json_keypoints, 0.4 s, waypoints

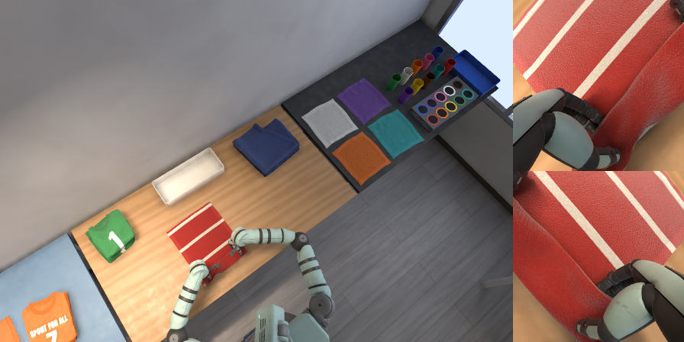R 593 -101 808, -54 1 -84, 84 12 -53, 28, tips 13 19 105, 18 59 106, 3 61 106. L 588 84 809, -53 -5 -84, -85 6 53, 28, tips 13 -19 105, 18 -60 106, 3 -59 105. Base. Camera 318 119 2662, 28 -28 -92, -61 -79 5
{"right": {"points": [657.5, -103.0, 909.0, 573.0, -104.5, 820.5, 613.5, -98.5, 794.8], "thumb": [12.9, 19.3, 104.6], "index": [18.0, 59.2, 105.9], "middle": [3.3, 61.3, 105.6]}, "left": {"points": [651.6, 89.6, 910.6, 567.4, 85.7, 822.0, 607.9, 82.6, 796.5], "thumb": [12.7, -19.1, 104.6], "index": [17.8, -60.1, 106.2], "middle": [2.9, -59.3, 105.3]}, "base": [0.0, 0.0, 0.000]}

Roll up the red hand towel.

{"right": {"points": [616.6, -107.5, 930.7, 564.0, -104.1, 818.1, 627.9, -97.3, 807.3], "thumb": [12.8, 11.2, 104.5], "index": [17.4, 68.1, 105.1], "middle": [3.4, 68.1, 105.2]}, "left": {"points": [610.1, 91.1, 932.0, 558.0, 84.6, 819.3, 622.1, 82.2, 808.6], "thumb": [12.7, -10.5, 104.4], "index": [17.8, -67.7, 104.6], "middle": [4.0, -67.9, 104.7]}, "base": [0.1, 0.0, 0.000]}
